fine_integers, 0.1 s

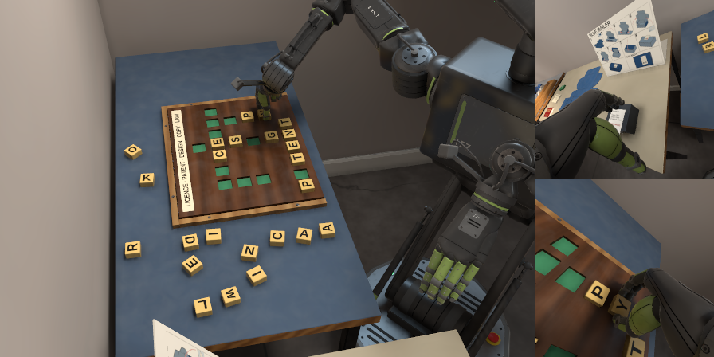R 109 -611 35, 0 -1 -100, -61 -79 1, 29, tips 15 25 124, 24 69 125, 6 70 125, -10 43 56, -22 42 51. L 401 79 222, 1 0 -100, -100 0 -1, 96, tips 15 12 123, 21 -106 124, 4 -106 125, -13 -107 122, -28 -104 102. Base. Camera 1033 221 1016, -53 -47 -71, -67 75 0
10912,-61058,3513,29696,-10079,8,2907,1529,2537,12399,2372,6936,12518,639,6952,12468,-1000,4299,5582,-2181,4206,5056,40057,7853,22185,-22190,22185,-107,9600,1508,1196,12310,2109,-10567,12423,399,-10621,12529,-1253,-10687,12155,-2813,-10441,10220,0,0,0

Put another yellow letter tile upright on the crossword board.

10840,-61057,3297,29670,-10198,2,1433,1698,4071,12016,2273,6086,12329,600,6268,12293,-1031,4238,5607,-2141,4207,5046,40059,7859,22186,-22193,22188,-104,9600,1508,1196,12310,2109,-10567,12423,399,-10621,12529,-1253,-10687,12155,-2813,-10441,10220,3,-3,0
